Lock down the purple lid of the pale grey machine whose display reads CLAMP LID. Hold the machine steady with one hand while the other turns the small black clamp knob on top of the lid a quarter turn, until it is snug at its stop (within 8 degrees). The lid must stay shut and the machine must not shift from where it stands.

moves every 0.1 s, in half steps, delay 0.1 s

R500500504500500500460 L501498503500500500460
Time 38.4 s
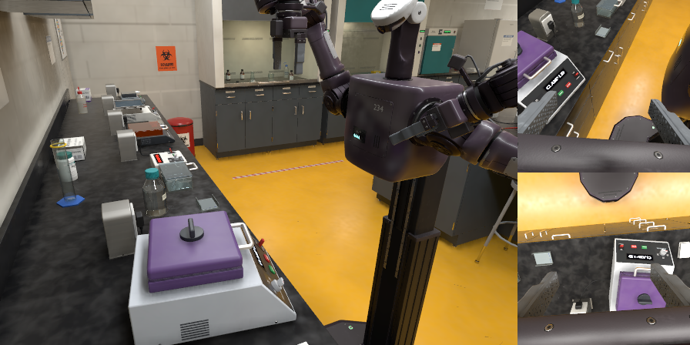C522 R519529493500600500539500408110e541489565 L580556436442560555572507569110e667575401

R504502501501502498460 L497500501500498500460
R509504495500506494460 L487502499499498497460
R513510484503512486500 L473508492500494494500e502476494
R518518471504520478500 L455514482501490492460e493470484
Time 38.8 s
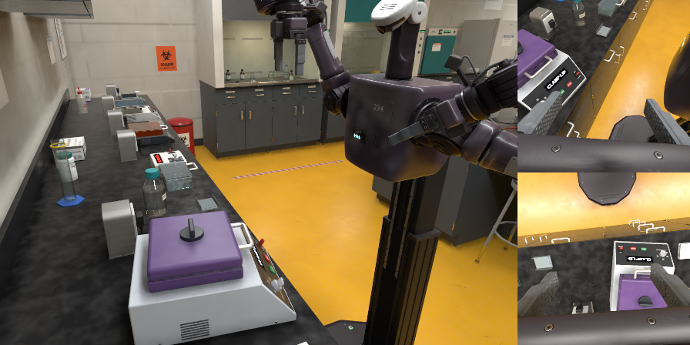C522 R521530491506600501534499406100e540490563 L577557435442561554571505571085e667572400

R520522461503526475460 L446518479500488489460
R518522455503530475466 L444522478500488489460
R517524451501532477500 L444524478500486489460
R514524449500530478500 L448524479500486489460
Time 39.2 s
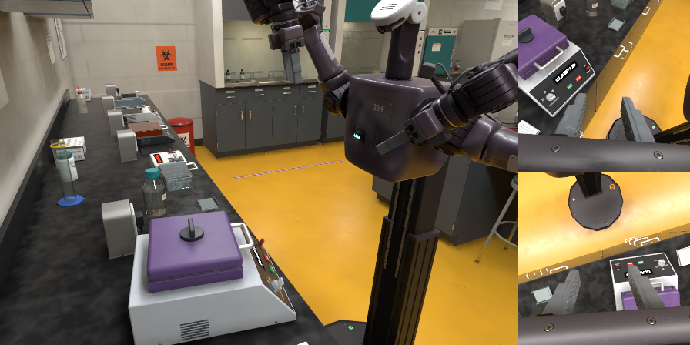C522 R524535480524597501513497401052e535492556 L564562429443566549564498577027e662565394

R510524448499532480500 L450524480499488491500
R505526444498534482500 L449526478499488491500
R498528439498534482500 L449528478498486488500
R490532438500534485500 L451530478498486488500
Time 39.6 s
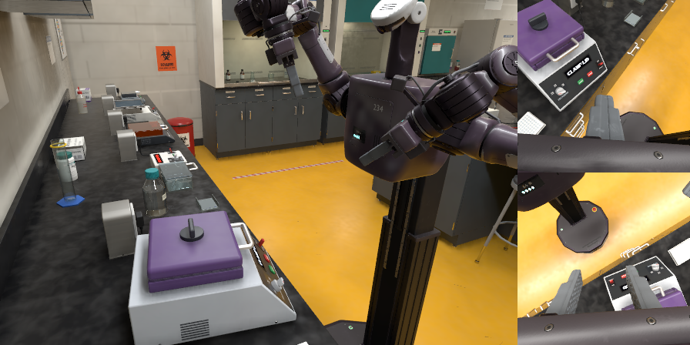C522 R525541467538592493487498401052e532495548 L553568424445571544557493582000e655559389

R484536438498536488500 L450532480500486489500
R479538438497536492500 L450532480500486489500
R476538441496536494500e511502468 L452532479499488491500
R471542443495538496500e507500481 L453532482499488491500
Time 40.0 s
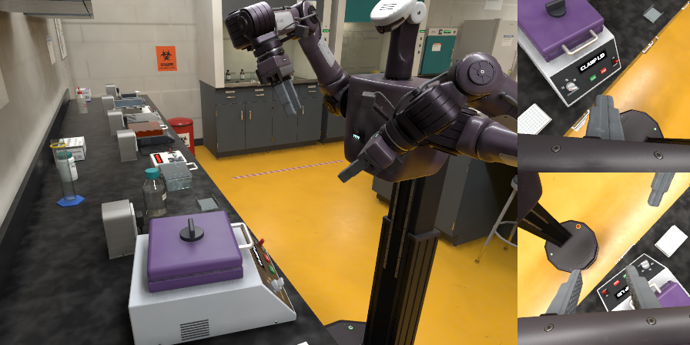C522 R520550452541589481461499408052e533496539 L541576418447575539548489587000e646555384

R463546447496538499500e503504482 L455534482500486489500
R455548450497538503500e498508478 L453534482500486489500
R450552452498536506500e497510475 L452536481500488489500
R444554456499536508500e493514474 L453538482498488488500
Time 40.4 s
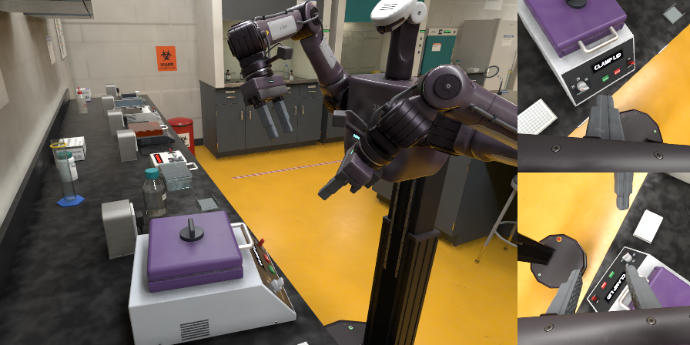C522 R511561440534589469437498423052e533497535 L530584414450580534538484591000e635553381

R442554462498536510500e494516472 L455538482498488488500
R441556470499536513500e494516472 L457538483500488489500
R438556478500536515500e494518472 L456538485499486491500
R436554483502534518500e495520470 L458540486499486491500e449492497
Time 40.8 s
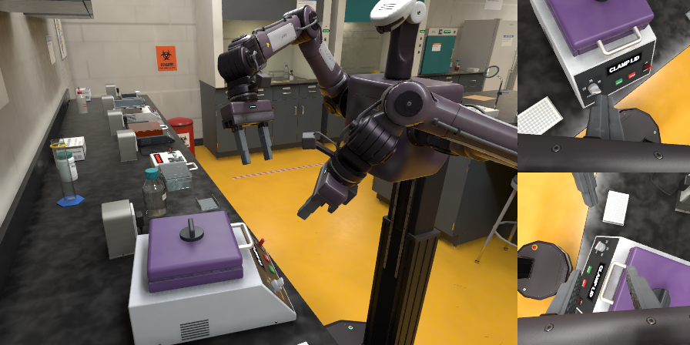C522 R497574432517591463419492442052e532501529 L520593409454584530528482594000e623552379

R433554491503532520500e493522469 L458540486500488489500
R432552497505532521500e493524469 L458540488500488489500
R431550505504530523500e493524469 L459546490500488489500
R433548512505528526500e495524470 L461546489499488491500
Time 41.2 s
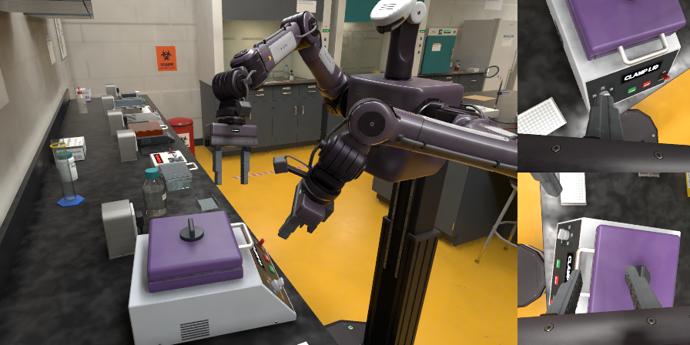C522 R481586430495593464409480463052e531505524 L510603406459587526518479596000e612551379

R438542516508526524500e495526470 L466542493499488491500
R448532518508522523500e494526472 L471538497499488491500
R460522519506516517500e495520479 L479530498498492493500
R476514516504510512500e498516484 L487520501500496496500
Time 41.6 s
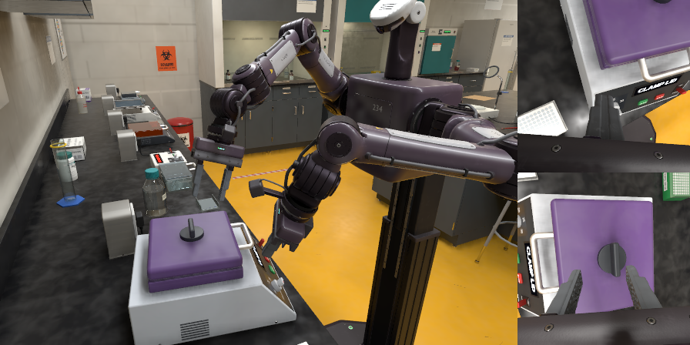C522 R469594433475592471408468476052e530508519 L503612404463590523509479597000e603552380

R489506511502506507500 L495508502
R500500506
hold
hold
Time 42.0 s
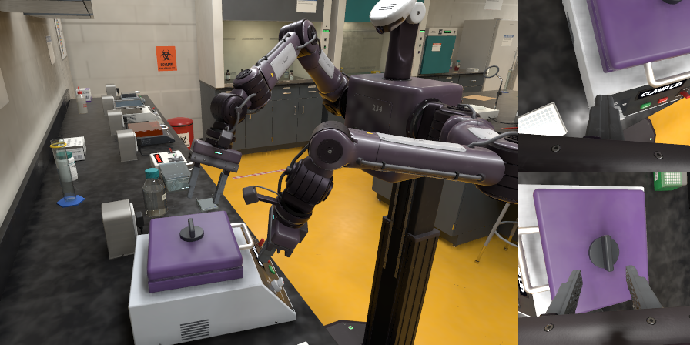C522 R468595434471592472409465478052e530509519 L503613404464590523508478597000e602552380

hold
hold
R500498504
R502498507 L502496507
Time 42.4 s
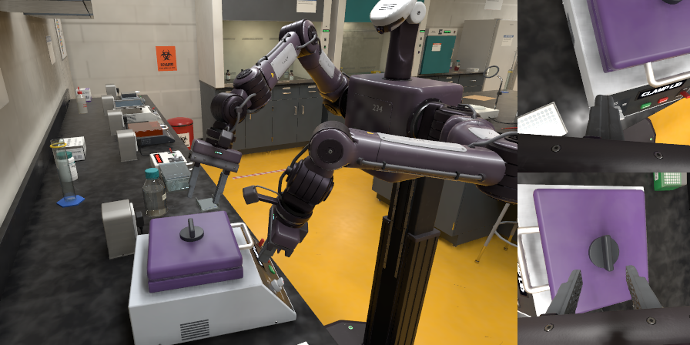C522 R468595434471592472409465478052e530509519 L502613404464590523508478597000e602552380

hold
hold
hold
R501500503500500500476 L501502503
R494512493e486524486 L495518507498498499500
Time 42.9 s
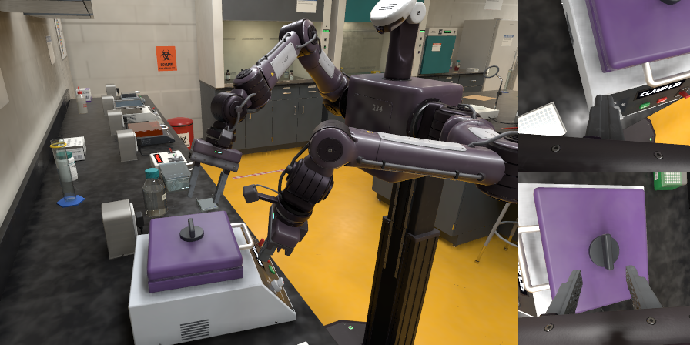C522 R468594435471592472409465478052e530509519 L502613404464590523508479597000e601552380

R486524486e477540478 L489536513
R479540481e472556474 L481550516500498500500
R478550479499498502500e471566471 L478556517
R483548483e474562473 L483544515500498500500
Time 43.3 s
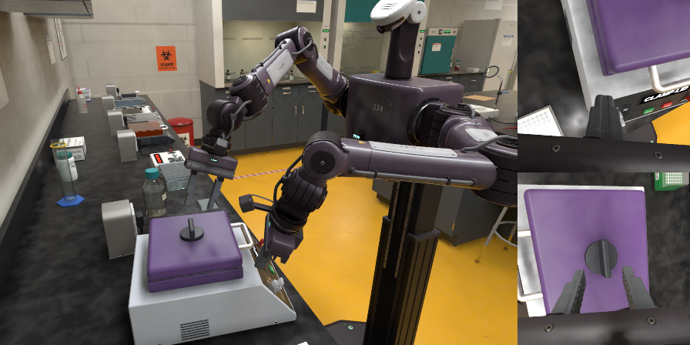C522 R465600431472592473409465478036e526515516 L500620406464591522506479598000e599554381

R489536489e480552479 L491526512
R495520496e487538484 L499516508
R500512500e493528486 L504516506
R499504502e498520488 L503508503
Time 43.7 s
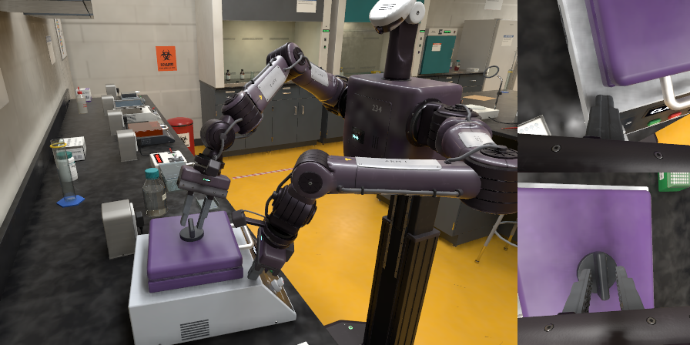C522 R461609427471592472409465478028e521525513 L497628408464591522505479598000e596557382

Re499516491
hold
hold
R500498504500500500472
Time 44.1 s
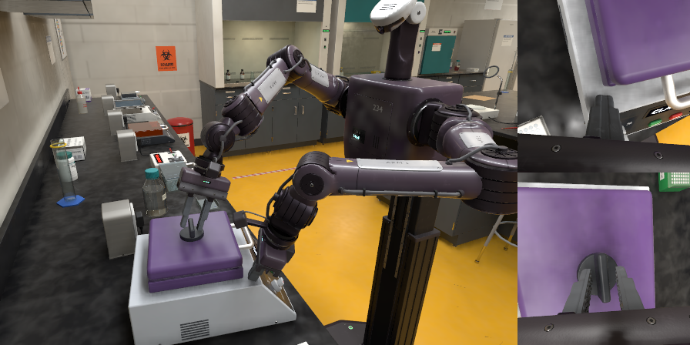C522 R461609427471592472409464478028e521526512 L497628408463590522506479598000e596557382

hold
hold
hold
hold
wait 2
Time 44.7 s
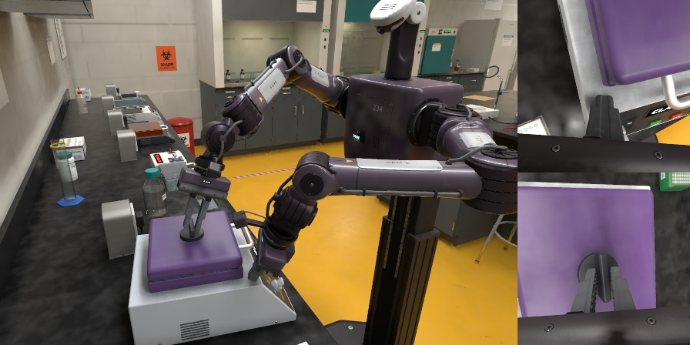C522 R462609428472592472409465477016e521526512 L497628408463590522506479598000e596557382

hold
R499498502499502502500
R499498502496514499500
R499498502490530494500e487522499
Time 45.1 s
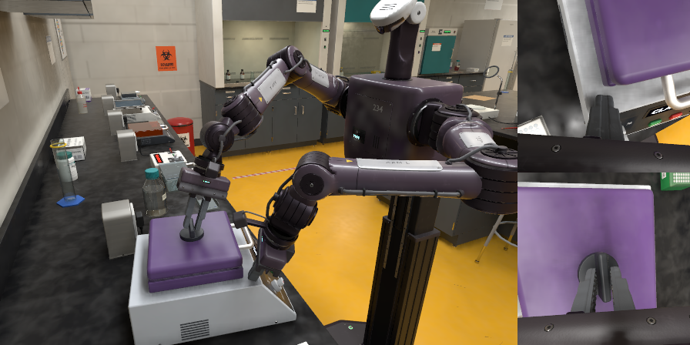C522 R461609428472592473408466481015e521527512 L497628408463590522506479598000e596557382

R499498502483550489500e474540505
R499498502477566482500
R499500502474574479500
R499502502477578478500
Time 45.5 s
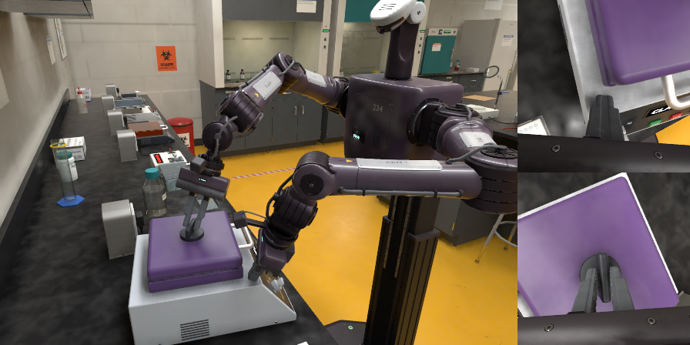C522 R461609427471592472407479529014e517533514 L497628408463590522506479598000e596557382

R501504503477576478500
R501504503477576478500
R501506503475576477500
R503506503477574478500
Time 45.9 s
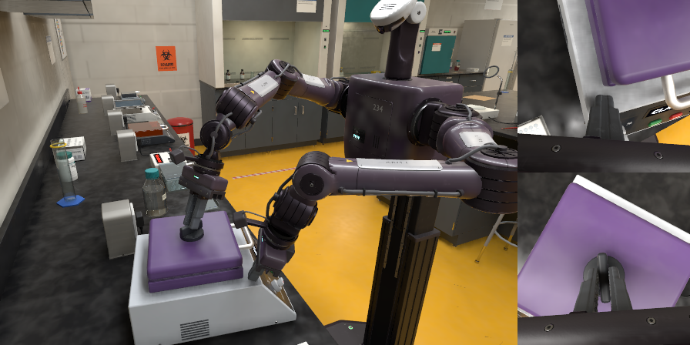C522 R461608428471592473431500573012e516536514 L497628408463590521506479598000e596557382

R504506501478566479500
R504504501482556480500
R504504501486538486500
R504504500490522492500
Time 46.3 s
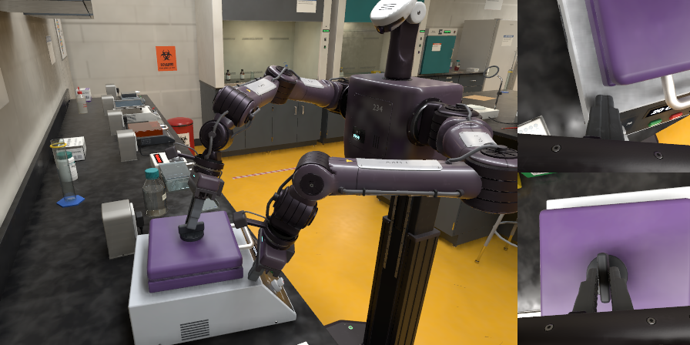C522 R461609428471592474474519595013e515540513 L497628408463590522506479598000e596557382

R504504500493512495500
hold
hold
R504504500497502497518
hold
